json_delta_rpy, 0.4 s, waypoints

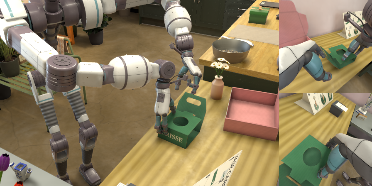R 687 268 74, -4 33 -94, 47 -83 -31, 106, tips 21 -5 153, 30 121 155, 6 121 154. L 606 438 141, 8 -48 -88, -98 -18 1, 47, tips 21 -12 153, 22 -104 155, 9 -54 92. Base. Camera 1530 -465 918, -70 48 -53, 57 82 -2

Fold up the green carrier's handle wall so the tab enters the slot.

{"right": {"position": {"x": 0.5, "y": 0.2, "z": -0.6}, "rotation": {"roll": 0.4, "pitch": 0.1, "yaw": 0.1}, "grip": 0.88, "thumb": {"thumb_x": 0.3, "thumb_y": -0.2, "thumb_z": 0.2}, "index": {"index_x": -0.5, "index_y": -1.8, "index_z": -0.4}, "middle": {"middle_x": 0.1, "middle_y": -0.3, "middle_z": 0.1}}, "left": {"position": {"x": 7.0, "y": -14.5, "z": -30.0}, "rotation": {"roll": -7.2, "pitch": -1.5, "yaw": 0.2}, "thumb": {"thumb_x": -0.1, "thumb_y": 0.1, "thumb_z": 0.0}, "index": {"index_x": -0.6, "index_y": -0.9, "index_z": -0.1}, "middle": {"middle_x": 0.0, "middle_y": -0.4, "middle_z": -0.8}}, "base": {"forward": -0.1, "left": -0.2, "turn_left": 0.0}}
